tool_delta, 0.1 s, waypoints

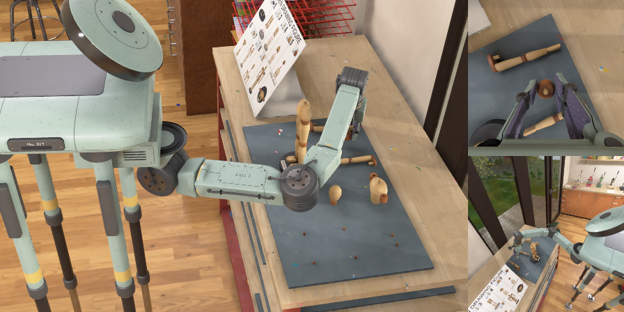R 352 1226 1513, 9 95 30, 96 0 -28, 31. Base. Camera 1293, 0 66 75, 100 -1 0

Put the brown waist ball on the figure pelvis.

R501489450500500498489 B499500500
